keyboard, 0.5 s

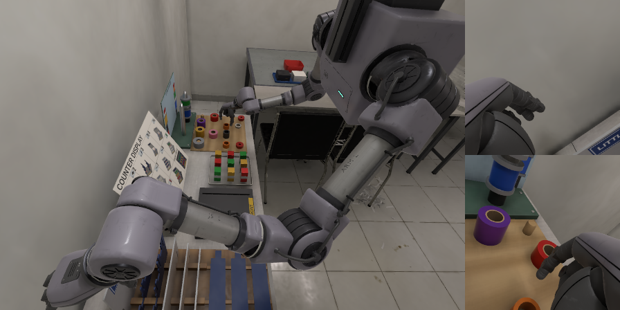R 18 756 1110, -7 99 -7, -64 1 77, 43, tips 15 7 124, 24 85 126, 5 44 74, -11 40 66, -27 38 59. L -217 487 158, 0 100 2, 100 0 2, 96, tips 15 12 123, 26 -105 124, 5 -106 125, -16 -106 122, -40 -102 103. Base. Camera 1633, 5 68 74, 100 -7 0

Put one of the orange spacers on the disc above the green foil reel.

R> d3 f7 s2
